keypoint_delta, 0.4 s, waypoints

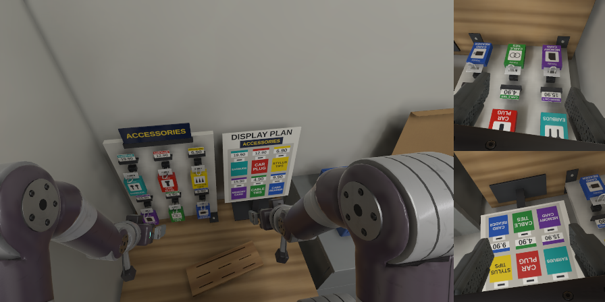R 126 599 368, -9 79 60, -99 0 -14, 94. L -244 629 334, -1 82 57, -100 -3 3, 94. Base. Camera 1648, 0 68 73, 100 0 0

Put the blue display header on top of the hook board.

R500500501500501500500501500 L504541491487518453485511492 B500500500
